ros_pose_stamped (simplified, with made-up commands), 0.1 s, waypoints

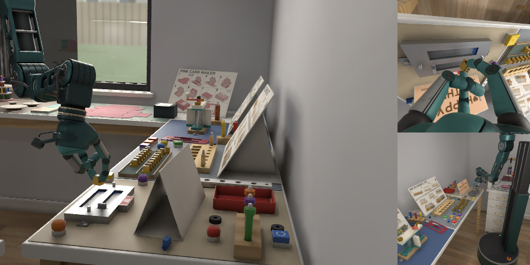R 293 -321 72, 34 25 -91, 66 63 42, 25, tips 0 30 107, 14 8 155, -15 9 155. Base. Camera 281 -1251 372, 27 94 -20, 96 -27 4
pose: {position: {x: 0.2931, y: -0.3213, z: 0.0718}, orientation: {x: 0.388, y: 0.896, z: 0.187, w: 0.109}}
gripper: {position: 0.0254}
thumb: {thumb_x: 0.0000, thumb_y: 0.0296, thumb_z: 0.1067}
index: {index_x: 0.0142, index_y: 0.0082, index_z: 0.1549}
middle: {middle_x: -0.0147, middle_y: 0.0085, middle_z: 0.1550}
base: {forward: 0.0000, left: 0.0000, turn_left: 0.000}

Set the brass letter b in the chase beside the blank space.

pose: {position: {x: 0.2740, y: -0.3642, z: 0.0695}, orientation: {x: 0.252, y: 0.945, z: 0.198, w: 0.063}}
gripper: {position: 0.0107}
thumb: {thumb_x: 0.0000, thumb_y: 0.0297, thumb_z: 0.1061}
index: {index_x: -0.0007, index_y: -0.0007, index_z: 0.1470}
middle: {middle_x: -0.0001, middle_y: -0.0003, middle_z: 0.1472}
